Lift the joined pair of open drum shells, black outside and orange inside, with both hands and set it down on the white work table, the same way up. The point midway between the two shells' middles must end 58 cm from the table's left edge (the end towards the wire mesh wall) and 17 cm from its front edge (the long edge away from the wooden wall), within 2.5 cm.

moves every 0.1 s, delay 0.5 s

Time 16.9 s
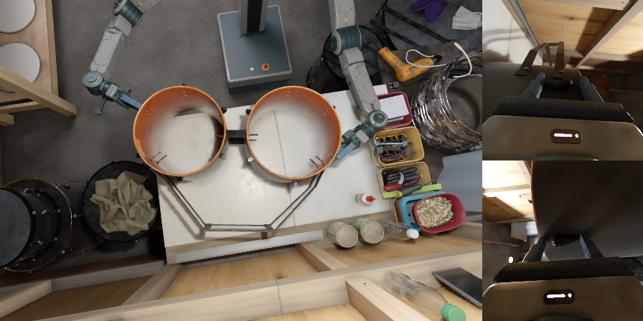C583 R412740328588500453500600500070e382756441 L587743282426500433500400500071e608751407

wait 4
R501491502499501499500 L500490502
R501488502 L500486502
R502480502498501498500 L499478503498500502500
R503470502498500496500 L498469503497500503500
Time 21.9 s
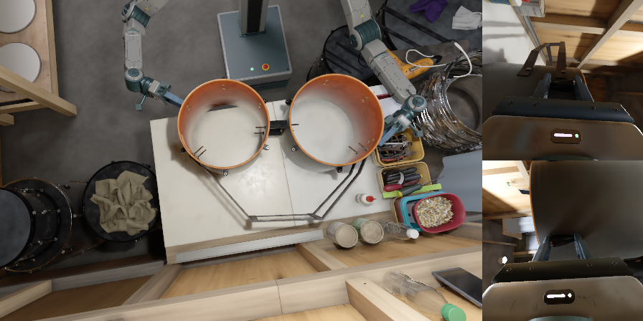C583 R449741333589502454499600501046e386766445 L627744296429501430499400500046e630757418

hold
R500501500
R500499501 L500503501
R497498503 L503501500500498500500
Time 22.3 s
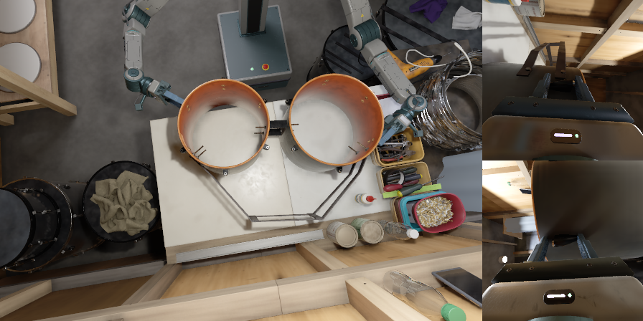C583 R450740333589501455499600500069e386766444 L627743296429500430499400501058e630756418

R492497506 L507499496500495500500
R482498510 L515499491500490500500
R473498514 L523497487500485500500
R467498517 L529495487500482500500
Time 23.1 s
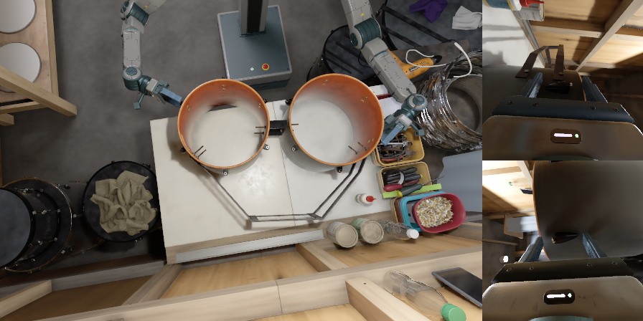C583 R447740335589500454500600500080e384765446 L629743295432500426500400500080e630756418

R481498509 L520486502499490500500
R490498505 L511491503499494500500
hold
hold
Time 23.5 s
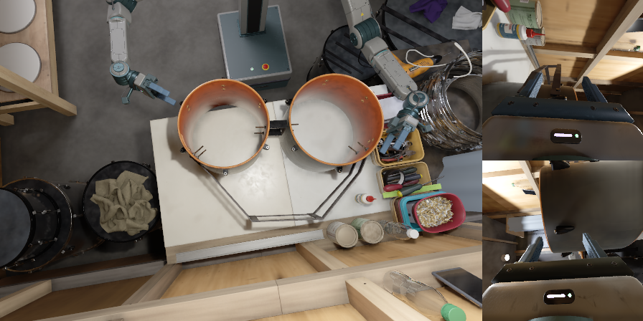C583 R435740340589500454500600500080e375751454 L640741291450500413500400500080e632759420

hold
R501497503
hold
hold
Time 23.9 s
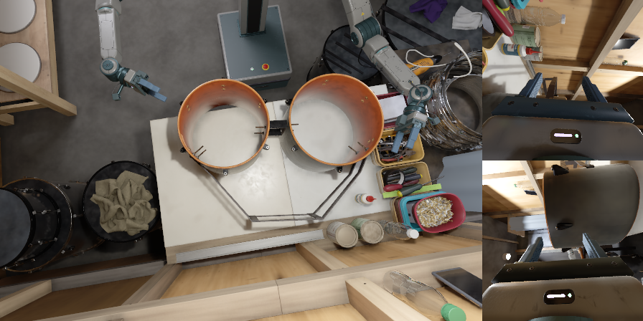C583 R427740343589500454500600500080e370740458 L647737291462500407500400500080e633761422

hold
hold
hold
hold
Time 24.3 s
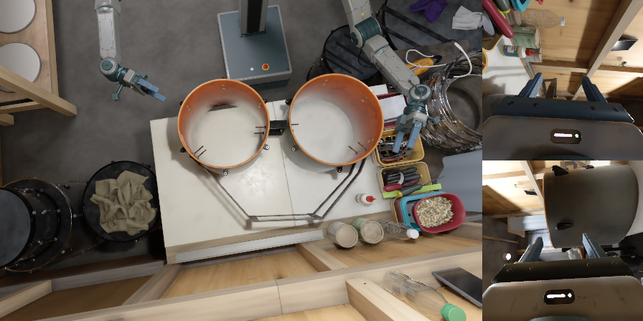C583 R427740343589500454500600500080e370740458 L648737291464500407500400501080e633761423

hold
hold
hold
hold
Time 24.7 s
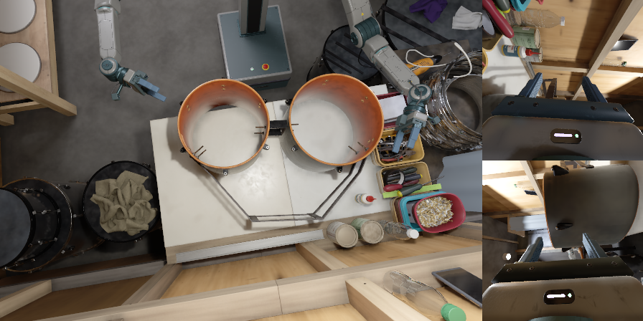C583 R427740343589500454500600500080e370739459 L648737291464500407500400501080e633761423

hold
hold
hold
hold
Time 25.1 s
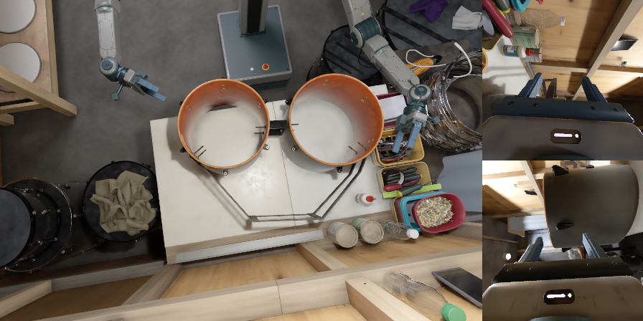C583 R427740343589500454500600500080e370739459 L648737291464500407500400501080e633761423

done
